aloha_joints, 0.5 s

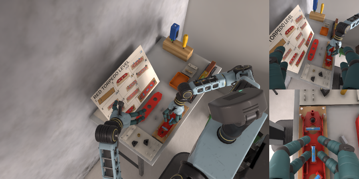R joints 7 55 -44 124 61 -63 48, 315 -114 848, 1 49 -87, 100 -2 0, 13, tips 19 -15 131, 19 15 131, -19 15 132, -19 -14 131. L joints 40 37 -17 122 -91 90 -103, 435 82 1181, 17 -76 -63, -96 -28 9, 112, tips 19 66 131, 19 -66 131, -19 -66 131, -19 66 131. Torso joints 769. Base. Camera 114 412 2204, 31 -37 -88, -80 -60 -3
[0.703, 0.638, -0.288, 2.124, -1.592, 1.579, -1.790, 1.00, 0.019, 0.066, 0.131, 0.019, -0.066, 0.131, -0.019, -0.066, 0.131, -0.019, 0.066, 0.131, 0.116, 0.952, -0.767, 2.158, 1.062, -1.094, 0.831, 0.12, 0.019, -0.015, 0.131, 0.019, 0.015, 0.131, -0.019, 0.015, 0.132, -0.019, -0.014, 0.131, 0.769, 0.000, 0.000, 0.000]

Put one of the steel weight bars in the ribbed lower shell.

[0.703, 0.638, -0.288, 2.125, -1.592, 1.579, -1.790, 1.00, 0.019, 0.066, 0.131, 0.019, -0.066, 0.131, -0.019, -0.066, 0.131, -0.019, 0.066, 0.131, 0.311, 0.876, -0.730, 1.969, 1.184, -1.245, 0.724, 0.14, 0.019, -0.016, 0.131, 0.019, 0.016, 0.131, -0.019, 0.016, 0.132, -0.019, -0.016, 0.131, 0.769, 0.000, 0.000, 0.000]
